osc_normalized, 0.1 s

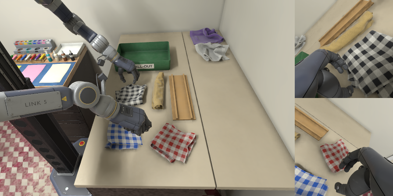R 512 -251 127, -1 10 -99, 100 6 -1, 32, tips 15 23 125, 24 70 126, 6 70 125, -10 41 66, -22 40 59. L 437 122 41, 1 0 -100, -100 8 -1, 38, tips 15 -20 124, 24 -73 125, 6 -73 125, -10 -40 66, -21 -39 60. Base. Camera 602 -631 641, -8 71 -70, 100 4 -7

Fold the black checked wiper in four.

[0.000, 0.000, 0.000, 0.000, 0.000, 0.000, 0.33, 0.000, 0.000, 0.000, 0.000, 0.000, 0.000, 0.000, 0.000, 0.000, 0.000, 0.000, 0.000, 0.000, 0.000, 0.000, 0.000, 0.000, 0.000, 0.001, -0.001, 0.020, 0.22, 0.000, 0.000, 0.000, 0.000, 0.000, 0.000, 0.000, 0.000, 0.000, 0.000, 0.000, 0.000, 0.000, 0.000, 0.000, 0.000, 0.000, 0.000]
